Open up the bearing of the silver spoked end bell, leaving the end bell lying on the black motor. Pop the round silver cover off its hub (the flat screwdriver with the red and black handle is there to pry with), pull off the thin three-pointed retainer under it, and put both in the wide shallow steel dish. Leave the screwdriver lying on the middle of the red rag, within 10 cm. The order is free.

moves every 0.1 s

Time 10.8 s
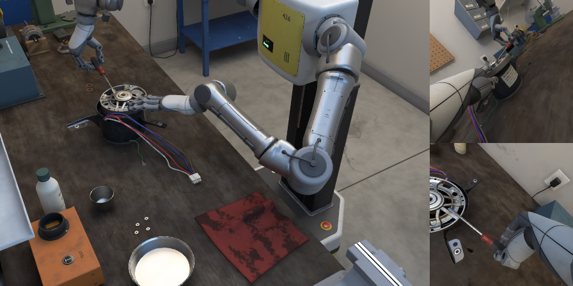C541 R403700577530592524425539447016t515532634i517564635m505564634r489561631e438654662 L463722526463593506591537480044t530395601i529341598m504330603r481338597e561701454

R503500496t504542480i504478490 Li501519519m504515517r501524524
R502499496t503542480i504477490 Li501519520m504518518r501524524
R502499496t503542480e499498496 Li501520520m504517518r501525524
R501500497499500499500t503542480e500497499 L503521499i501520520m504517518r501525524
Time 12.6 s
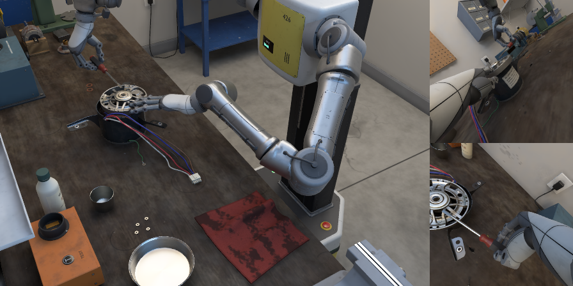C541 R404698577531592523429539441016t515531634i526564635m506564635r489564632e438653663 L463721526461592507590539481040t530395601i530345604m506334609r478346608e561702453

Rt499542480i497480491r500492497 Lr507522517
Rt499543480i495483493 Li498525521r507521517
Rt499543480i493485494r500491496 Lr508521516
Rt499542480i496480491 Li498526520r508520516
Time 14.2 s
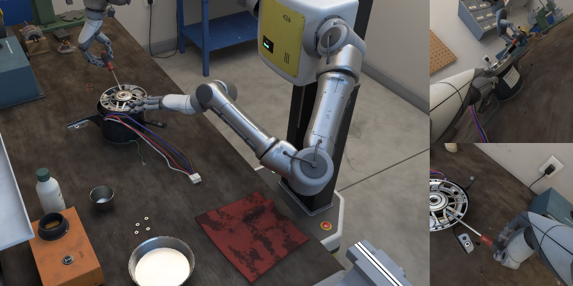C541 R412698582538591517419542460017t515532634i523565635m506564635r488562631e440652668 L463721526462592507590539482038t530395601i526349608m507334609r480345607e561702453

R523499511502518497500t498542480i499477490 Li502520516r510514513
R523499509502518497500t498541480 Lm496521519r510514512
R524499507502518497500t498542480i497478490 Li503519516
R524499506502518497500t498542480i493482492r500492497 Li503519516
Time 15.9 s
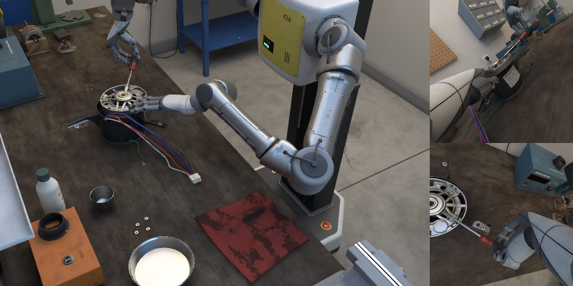C541 R432699584549587500413549507017t515531634i524564635m506564635r489563631e441649671 L463721526462592506591538483039t530395601i528346606m504334609r482344606e561702453

Rt498542481 Lm502522519
Rt498542480 Li504513512r507513512
R499500496t498542480 Lm503522519
R500500500t498542480 Li505513512r506512512
R501501504t497542480 Li505512512
R501502504t497542481
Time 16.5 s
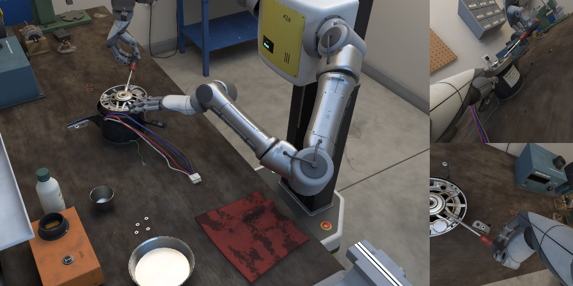C541 R433699585549587499413549506017t515531634i525565635m506564635r488563631e442649672 L463721525462592507591538483039t530395601i529346605m504334609r483343605e561702453

R500503503t497541480i497478490 Li504512512r504512511
R500503502t497541480 Lm502523520r504511511
R500503501t497541480 L503522502r504512511
R499502499t497541481 Lr503513512
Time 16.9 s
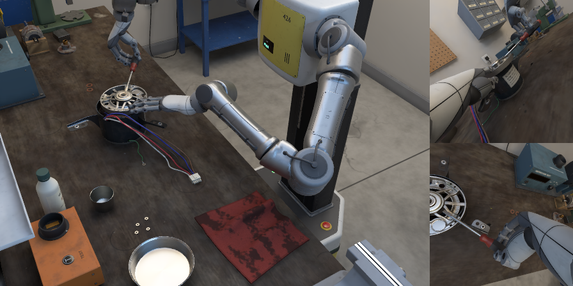C541 R433700585549587499413549507017t515531633i523564635m506564635r488563631e442650673 L463721525463593507591538483040t530395601i529345604m504333609r483343605e561702453

R499501496t497541481 Li503513513m503524521
R499500495t497541481 Lr503513512
R499500495t497541481 Lr503513512
R499500497t497541481 L502522502r502513512
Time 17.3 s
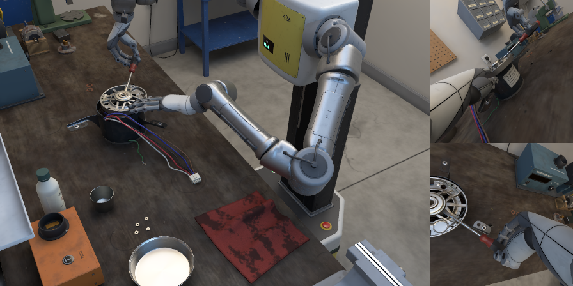C541 R433700584549587499413549507017t515531634i523564635m506564635r488563631e442650672 L463721526463593507591538482040t530395601i529345604m504334609r482343605e561702453

R499500497500501500500t496541481
Rt496541481 L502523502i504513512m504524521
R499501498t496541481
Rt496541481 Lm504525521r502513512
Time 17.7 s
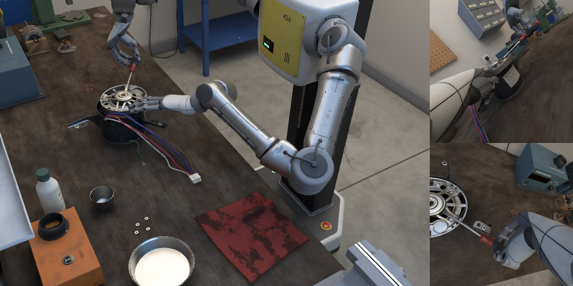C541 R433700584549587499413549507017t515531634i523564635m506564635r488563631e441650672 L463721526462592506591538483039t530395601i528346605m504334609r482343605e561702453

R499504499498500500500t496541481
R500508500495500501500t496541481 Lm505525521
R500510501493500501500t496541481
R500510501491501500500t496542480 Lm505525521r501513513
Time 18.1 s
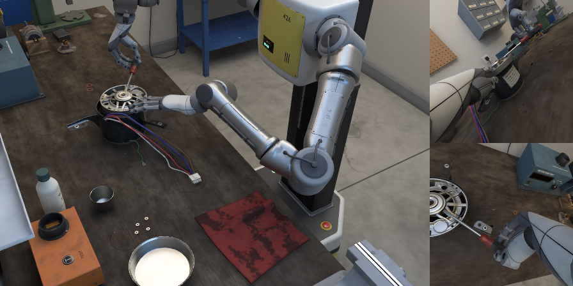C541 R433703584548587493412548503017t515531634i523564635m506564635r488563631e443652676 L463721526462592506591538483039t530395601i528346605m504334609r482344605e561702453

R499509500491501500500t496541481
R499509500492500501500t496542480i499479491 Lm505525522
R500511500495500500500t495542480m500490496r501495498 Li505511511
R500512500497500500500t506544480i497478490m500490496r500497499 Lm506526522
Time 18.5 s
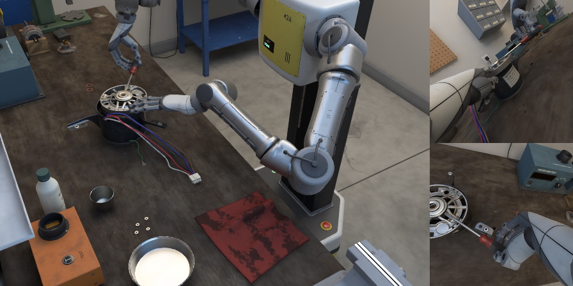C541 R432704584547587484412547499017t515529634i528563634m506562634r489561629e446653682 L463721526462592506591538483040t530395601i528346605m504333609r482343605e561702454

R501513499497500500500t506545480i494479491r500498500 Lr501513513
R501514499497500500500t506545480 Lr500514513
R501514500t506545480
R501515499498500500500t506545479r500497499 Li505511511m506527523r500514513
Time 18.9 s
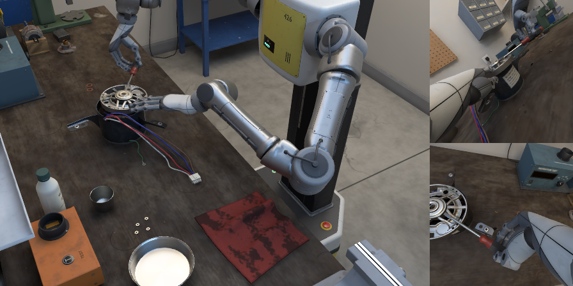C541 R432706584547586480412547497017t515529634i526562634m507561633r488560630e447654684 L463721526462592506590539483040t530395601i528346605m504333608r482342604e561702454

R500515499t506545479 Lm506528523r500515514
R500512499t506544480i495479490m499490495r500495498
R499503500499500500500t506544480m499489494 Li504510510m506526521r500513512
Rt506544480i493480490
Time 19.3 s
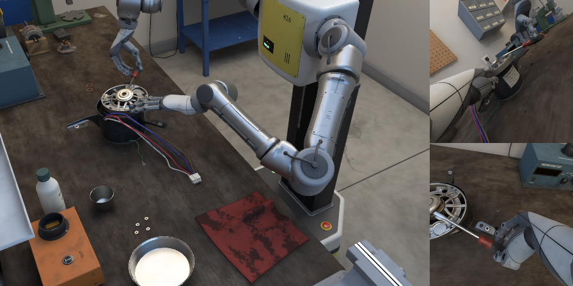C541 R433710584547586479412547496016t515529634i531561634m507563634r488564631e447656685 L463721526462592507590539482038t530395601i530346606m505335611r481345606e561702453

Rt506544480i491482491
Rt506544480i493480491 Li504509509r500512511
Rt505543480i499478490m499488494r501493497 Li503509509m506525520
Rt505543480 Lm506524520
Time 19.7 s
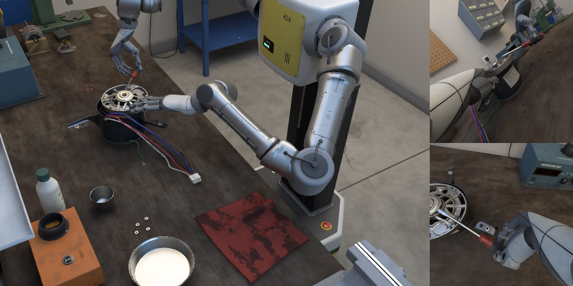C541 R433709584547586479412547496017t515531634i522563635m506563635r489563631e448656685 L463721526462592507590539482038t530395601i530346606m505335611r481344606e561702453

Rt505543481 Li503508508r500511511
R499501501t505542480i501477489
Rt505543480r500495498
Rt505542480
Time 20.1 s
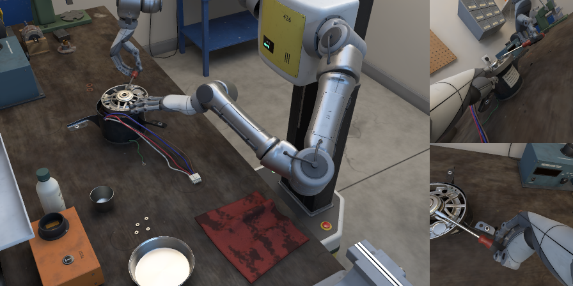C541 R433710584547586479412547496016t515530634i532561634m506563634r489564631e448656685 L463721526462592507590539482039t530395601i530346605m505335610r481344606e561702453

Rt505543480i492482491 Lm506524520r499511511
Rt505544480i490484493 Li502508508
Rt505544480r500492497
Rt505543480i494480491 Lr499510510
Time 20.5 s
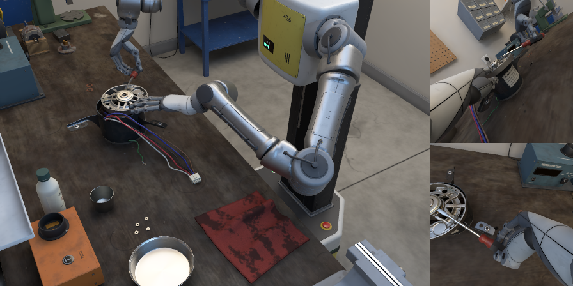C541 R433709584547586479412547496017t515530634i526563635m506563634r489564631e448656685 L463722526462592507591538482039t530395601i529346605m505334610r481343606e561702453

Rt505543480i495479490 Li502508508
Rt505542480 Lr499510510
Rt505542480 Li502507508
Rt505542480i503476489r500495498 Li502508508r500510509
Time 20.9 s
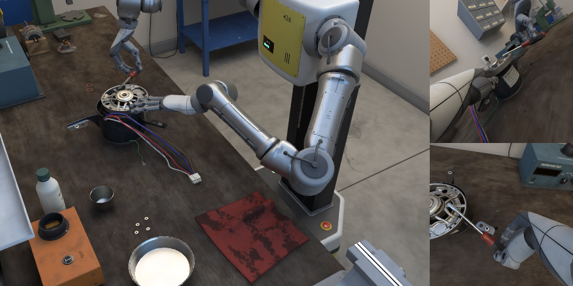C541 R433709584547586479412547496016t515531634i518563634m505563634r489561630e448656685 L463722526462592507591538482039t530395601i529345605m505334610r481343605e561702453

Rt504542480i504476489 Li502507508
Rt504542481
Rt504542481 Lr500511510
Rt503542481 Lr500511511
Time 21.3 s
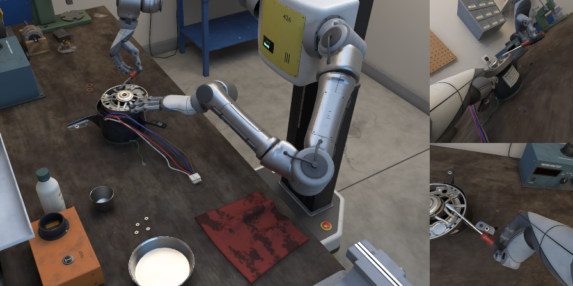C541 R433710584547586479412547496016t515531634i520563634m506563634r489562630e448656685 L463722526462592507591538482040t530395601i529344604m505334610r481343604e561702453

Rt503542481 Lr500512511
Rt503542481 Li502509509r500512512
Rt503542481
Rt502542481
Rt502542481
Rt502542481
R499499501t502542481 L501517501m506525521r500512512
R500496503t501542481 L500504502
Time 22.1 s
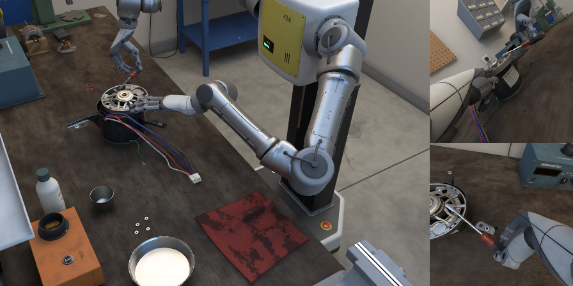C541 R433709584547586479412547496016t515531634i520564634m506563634r489562630e448656685 L463721526463592506591538482039t530395601i529345605m505334610r481344605e561702453

R500491505501499500500t501542481 L498491502i501508509r500512512
R500485507504499500500t501542481 L499480502
R501481508507500500500t501542481m500487494e497484493 L501473502i501504504m506521515r501508507
R503477508508500499500t500542481 L502468502i499497496m504515510r500499500
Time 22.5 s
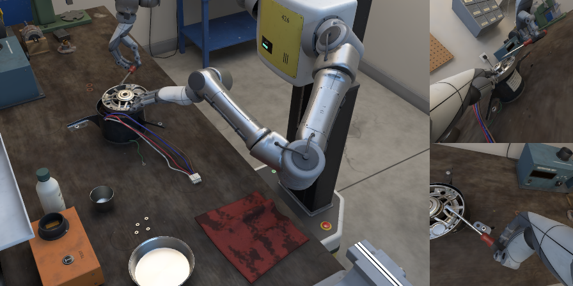C541 R432705587547587483412548498016t515531634i520564634m506563634r489562630e448652685 L462714526471596506594530481026t530395601i530354614m509354627r481355617e554693452

R507477504507499500500t500542481 L502462498i499492492m502505504r500492493
R515485490503495503500t500542481r499496498 L498457490500499497500i499492492m496486491r500491492e487473498
R524492475499490505500t500542481 L492455480500496497500i499495495m495480485
R532495465497486507500t500542481 L487458470500493497500m495482485r500495494
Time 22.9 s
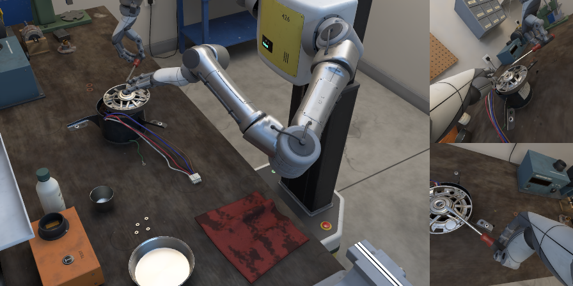C541 R437698584545589491411545494016t515531634i520563634m507563634r488562630e445648680 L461696522475597504595525483032t530395601i529346606m507348623r481347609e549681450

R537495460496485508500t499542481r500496499 L484464463500492496500
R540494458495484508500t499542481r500497499 L482470457500490496500m499492492
R540494458494484508500t499542481 L480477454500489497500
R540494458494484508500t499541481m499487493r500496499 L478485452500489497500
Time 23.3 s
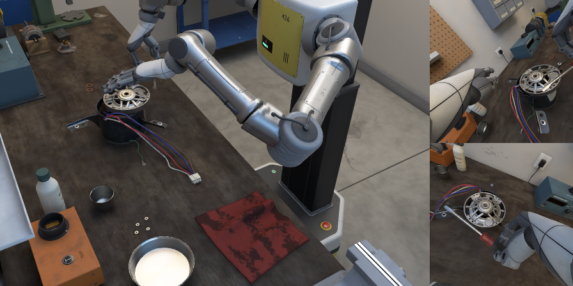C541 R452696567535593494410532471016t515531634i520563634m507563634r488562630e439652665 L453683505480598502598520496039t530395601i529345605m505335611r481343605e548670448

R539495458495485508500t498541481 L477491451500489496500e497492500
R537496456495485508500t498541481 L476495450499488496500m500500499e492493503
R534499454495485508500t498542481 L476497451499488497500e492494503
R530502452495486507500t498542481 L476497451499489497500e491494504
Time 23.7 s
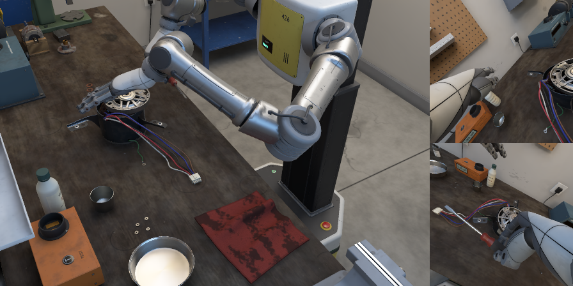C541 R467695548525597495416519450016t515531634i520563634m506563634r488562630e435655642 L443681484487599500598513512039t530395601i529345605m505334610r481343605e546666449

R526504451495487506500t498542481 L477498453499489497500
R523506450495488506500t498542481 L480498458499490498500
R522507450495488506500t497542481 L484499467499492498500m500500501
R522507450495488506500t497542481m500488494e509507453 L491498483
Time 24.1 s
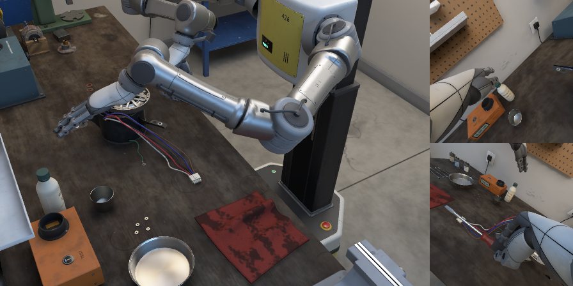C541 R477697526517598493425508434016t515531634i520563634m506563634r488562630e436659619 L434680465492600499596508526040t530395601i529345605m505334609r481343605e542662451

R522507450495488507500t497542481 L498499496498498500500
R522507450495488507500t497542481
R522507450495488507500t497542481 Lm500500499
R521507451495488506500t497542481i501477489 L500500502500500501500
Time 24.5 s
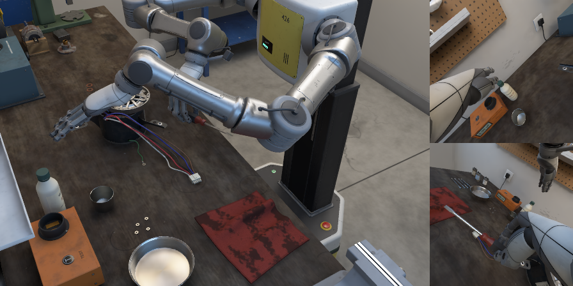C541 R486700504508599490438498422016t515531634i520563634m507563634r488562630e442661599 L434679464492600497596508527039t530395601i529345605m505334611r481343605e541661451

R520507451495488506500t497542481e518507464 Lm500500499
R520507450495488506500t497542481i499479491e520504464
R520507451495488507500t498543480i494490496r501493497e521505466 L501499502
R520507451495488507500t498543480i494491497e522506468
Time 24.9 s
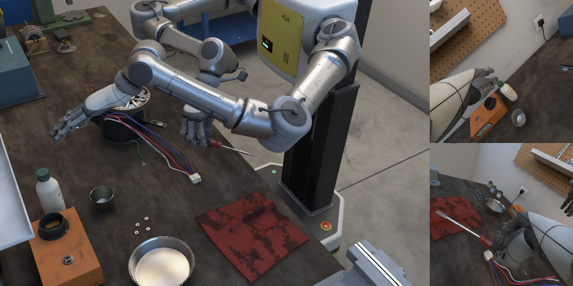C541 R495704483501599486454488412017t515530634i527563635m507563634r488563631e451662583 L434680464491600498596509527039t530395601i529345605m505334610r481343605e541662451

R520507450494488506500t497543480i496484493e524505468
R520507450494488506500t497541481i496482493r500494498
R520508451495488506500t497541481
R519511452495489506500t497541481
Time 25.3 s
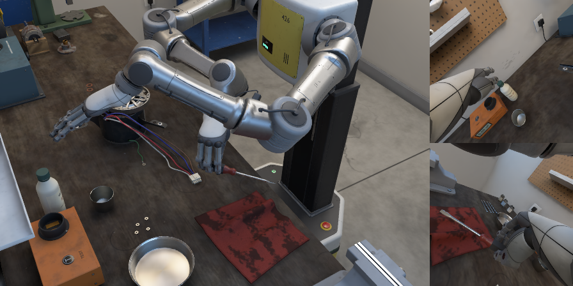C541 R504707461495598481472480406017t515531634i528564635m507564634r488564631e462663569 L434680464491600498596509527039t530395601i529345605m505334610r481343605e541662451

R517517455495491505500t497541481e531512474
R514526463496494503500t497541481e529507477
R510532472497496502500t497541481e525498481
R506532481t497541481e522496483
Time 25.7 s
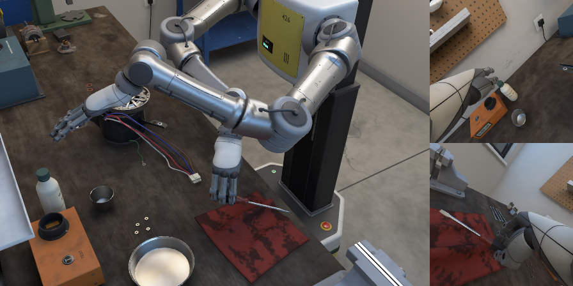C541 R510716445492597477482476405017t515531634i528564635m507564634r488564631e475664558 L434680464491600498596509527039t530395601i529345605m505334610r481343605e541662451

R503528486t497541481e519499488
R501521490t497541482e515507492
R501515494t497541482e511511494
R499508498t497541482
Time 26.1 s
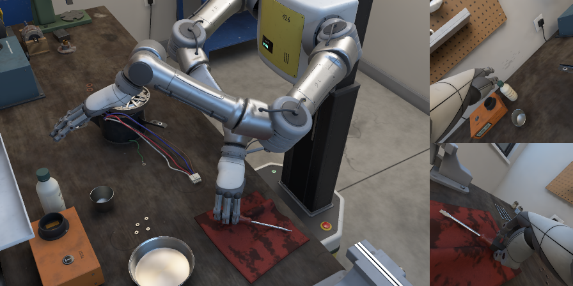C541 R513728439492597476484474405017t515531634i528564635m507564634r488564631e482665554 L434680464491600498596509527039t530395601i529345605m505334610r481343605e541662451

Rt497541482
Rt506545479i493475489m499486495r501494498
Rt506545479
Rt506545479
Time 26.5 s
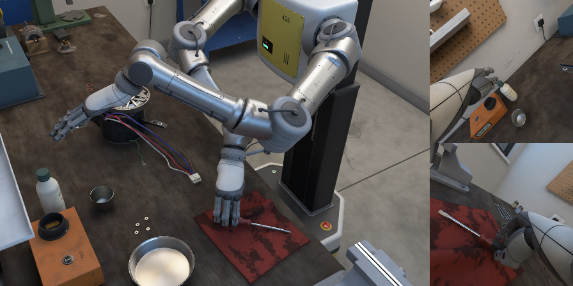C541 R512729438492597475483474405016t515531634i528563635m506564635r488564631e482666554 L434680464491600498596509527039t530395601i529345605m505334610r481343605e541662451

Rt506546478m499485494
R501497502t506547478i492475489 L501498502
Rt506547478 L501498503
Rt506547478
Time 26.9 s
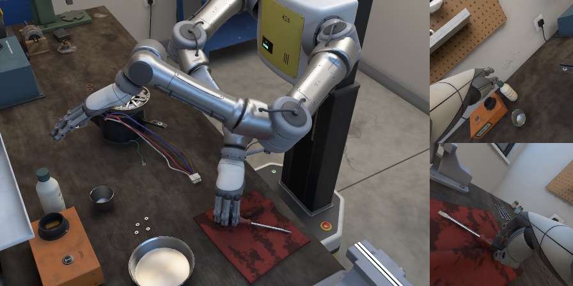C541 R512728438492597475483474405016t515531634i528563636m505564636r488564631e482666554 L434679464491600498596509527039t530395601i529345605m505334610r481343605e541662451

Rt506547477m500485493
Rt506547477
Rt506547477
R500500502t506547477
R500503502t506547477
R500503502t506547477
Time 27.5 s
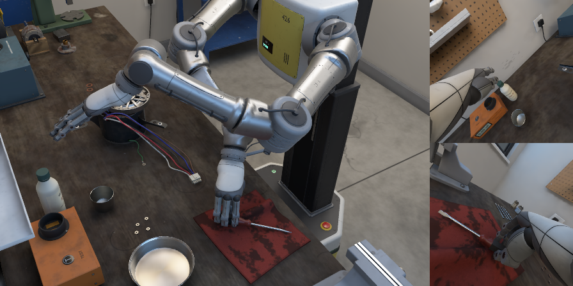C541 R512729439492597475483474405016t515531634i528563636m506564636r488564632e482667554 L434679464491600498596509527039t530395601i529345605m505334610r481343605e541662451

R501501502t507547477i493474488m500484493
Rt507547477
Rt507547477
Rt506547477i495472487
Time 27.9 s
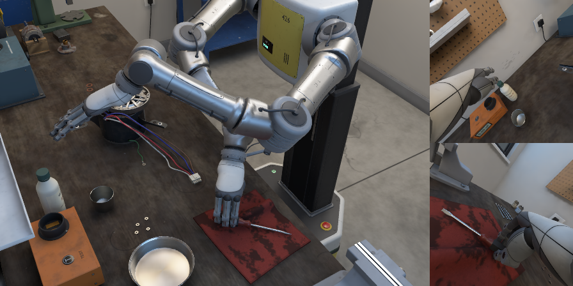C541 R512730439492597475483474405016t515531634i524564636m507564636r488564631e482667554 L434679464491600498596509527039t530395601i529345605m505334610r481343605e541662451

Rt506547477i496472487
Rt506545479i496473488
Rt504534487i496484493m499492496r500500499
Rt500510497i499502498m499506499r500509500
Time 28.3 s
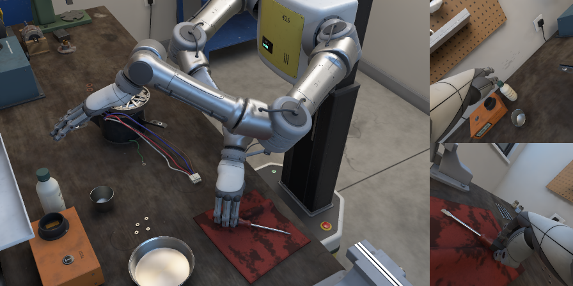C541 R512730439492597475483474405017t515531634i525565636m507564636r488565631e482667554 L434680464491600498596509527039t530395601i529345605m505334610r481343605e541662451

Rt499493500i500513499m500514500
Rt498491500i500514499m500512499r500513500
Rt498488500i500512499m500511499
Rt499491500i500505500m500504500r500505500
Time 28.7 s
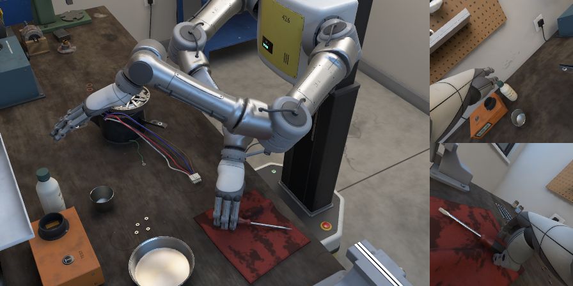C541 R512730439492597475483474405039t514525634i525580635m506579635r488578631e482667554 L434679464491600498596509527039t530395601i529345605m505334610r481343605e541662451

Rt499493500i500500501m500501500
Ri500498501
hold
Rm500499500
hold
Rt499497501
hold
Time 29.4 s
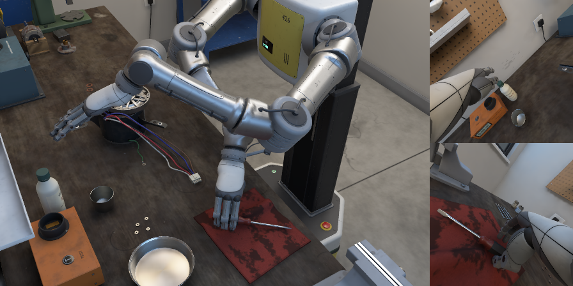C541 R512730439492597475483474405040t514522634i525578636m506578635r488579631e482667554 L434679464491600498596509527039t530395601i529345605m505334610r481343605e541662451

Rt500498501 Lt497512512i498506507m499511510r500503503
Lt490544531i493519518m498556527r501528520
Lt484581535i490531524m500602506r505583518
Lt483593522i491531520m502602462r508606478
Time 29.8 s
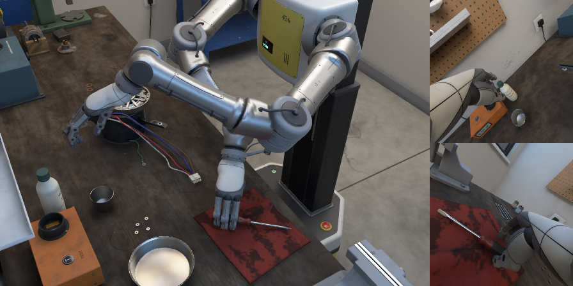C541 R512729439492597475483474405040t514522634i525578636m506578635r488579631e482667554 L434680464491600498596509527042t518450635i520369626m504416631r484401629e541662451

Rt500498501 Lt487575504i494525512m503562449r507580447
Lr504532449
Lt497519496r501504477
Li500502501m500500494r500500494
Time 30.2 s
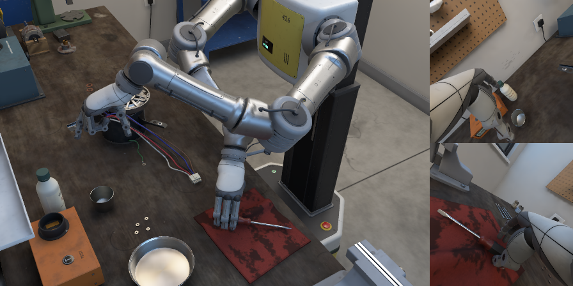C541 R512729439492597475483474405039t514523635i525578636m506578635r488579631e482667554 L434679464491600498596509527072t509508633i516387634m507453585r489457573e541662451

Rt500498500
Lr500500499
Rt500499500
hold
Rt500499500
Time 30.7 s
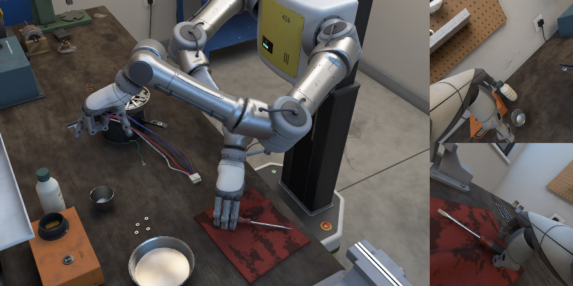C541 R512729439492597475483474405039t514523635i525578636m506578635r488579631e482667554 L434679464491600498596509527073t509510633i516388634m506453580r489457572e541662451

hold
hold
hold
hold
hold
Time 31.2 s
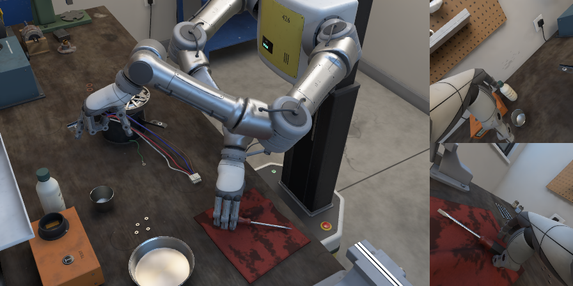C541 R512729439492597475483474405039t514523634i525578636m506578635r488579631e482667554 L434679464491600498596509527073t509510633i516388634m506453580r489457571e541662451

R499483504t500499499 Lt500497501i500505501
R498465509e489473505 Lt501494501i500508501
R494454518t500501500e481460509 Lt502490501i500510501
R489454527e475458517 Lt502489500i500510500
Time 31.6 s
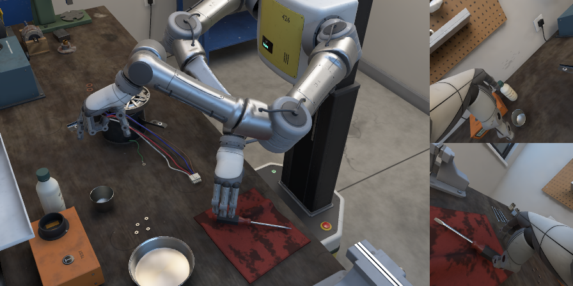C541 R511721441492596475483474405040t514522634i525578636m506578635r488579631e477657556 L434680464491600498596509527066t509506634i516395635m506453580r489457571e541661451

R483463537e467468526 Lt502491500i500510499
R478472544e463475533 Lt502491498i500508498
R476478548e463479537 Lt501496499
R475481549e465481540 Lt501496498i500502498
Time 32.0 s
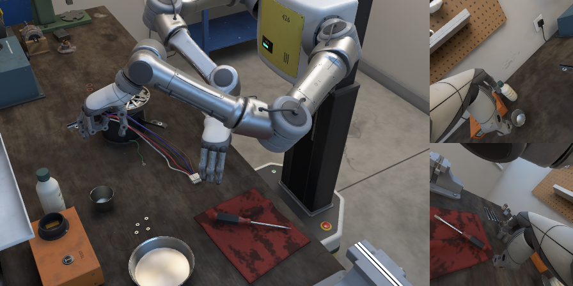C541 R504706456491596474483473405039t514523634i525578636m506578635r488579631e462645569 L434679464491600498596509527047t512493633i516407634m506453580r489457571e541662451

R475481549e468484541 Lt500497500i500502500
R476481549e471483543 Lt500491500i500508500m500500498r500500498
R476483550e474483545 Lt500498500i500501500m501500500r500499500
R475484550501501499500e476483548 Lt500494499i500506499m500500499r500500499
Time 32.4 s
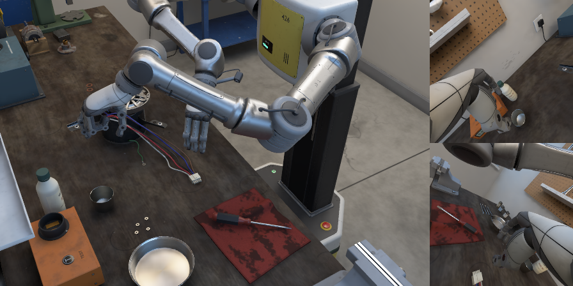C541 R492698479491596474483473405039t514523634i525578636m506578635r488579631e449639588 L434680464491600498596509527037t513486633i516413633m507453579r489457570e541662451

R474488550502502499500 Lt500491499i501509499m500500497r500500497
R474492551502503499500 Lt500488499i501512499r500500497
R474495552502503499500 Lt499506499i500493500m500500502r500500502
R474496553502503499500e487493553 Li499488500r500500503
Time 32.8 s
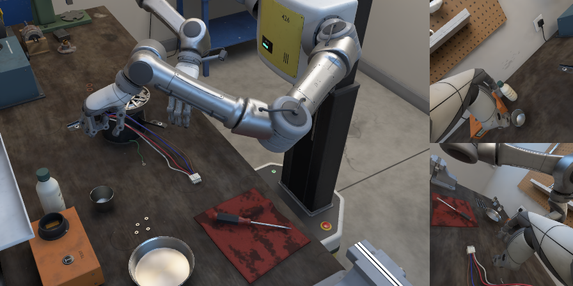C541 R481694500492596475479474406039t514523634i525578636m506578635r488579631e440635609 L434680464491600498596509527026t514479632i517420633m507453577r489456569e541662451

R474497552502504499500e490492554
R475497552502504499500e493493556
R475497552502504499500e498489557
R474497552502504499500e502488559 L500499504
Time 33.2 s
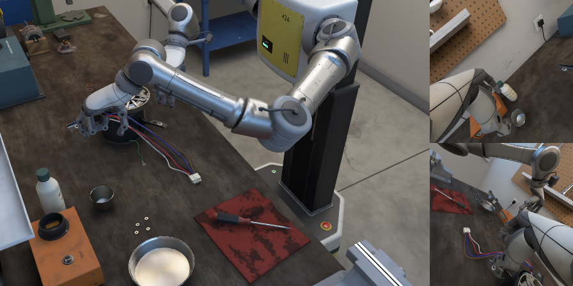C541 R470692521492597477474475407039t514523634i525578636m506578635r488579631e438632633 L434679464491600498596509527043t512489631i516409633m507453580r489457571e541662451

R474497552502504499500e506490559 L500501517500503499500
R474498552502504499500e509494560 L499504532500505499500
R474498552502504499500e513495560 L498506544500507498500
R475497552502504499500e518493559 L497507551500508498500
